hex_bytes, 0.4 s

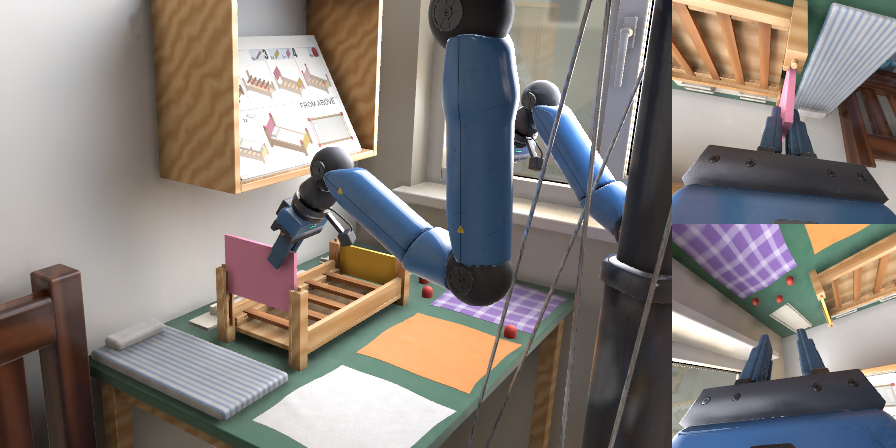R 338 343 1473, -31 84 45, -83 0 -56, 36. L -96 444 1225, -43 85 31, -58 1 -81, 12. Base. Camera 1399, 1 29 96, 100 -2 0

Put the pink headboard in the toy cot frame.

8008008008008008009D183F7FD866800800800FF1800800800
